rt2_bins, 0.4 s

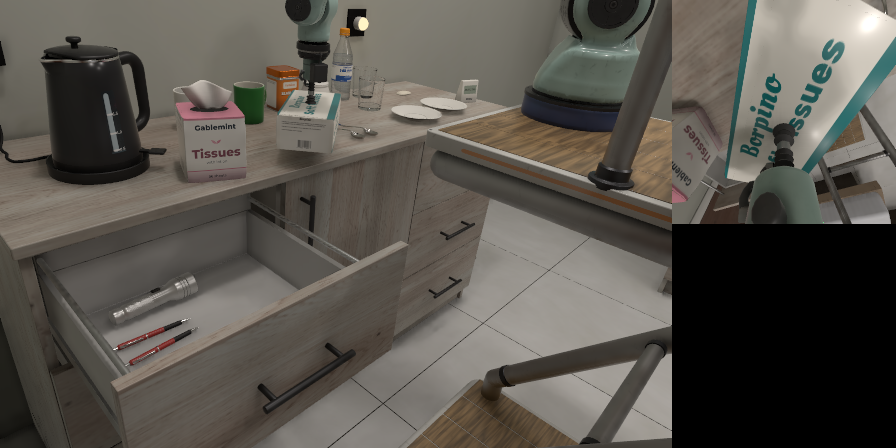R 733 137 336, 0 0 -100, -26 -96 0, 0. Camera -45 849 602, 61 -64 -47, -70 -71 7

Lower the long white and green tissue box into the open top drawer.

0 105 140 128 128 128 137 255
